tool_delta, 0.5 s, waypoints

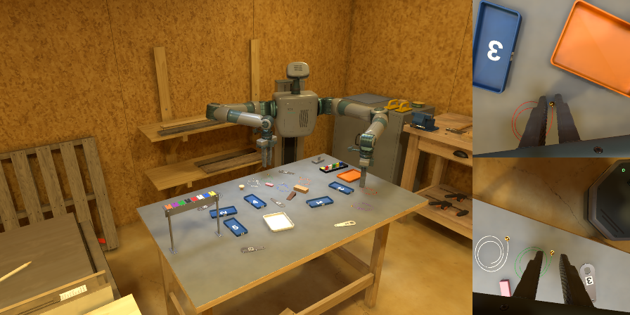R 157 839 1841, 0 100 0, 75 0 66, 30. L 672 896 1659, 0 100 0, 44 0 90, 15. Base. Camera 909, -1 39 92, 100 3 0

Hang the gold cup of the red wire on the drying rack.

R500500502 L500500504
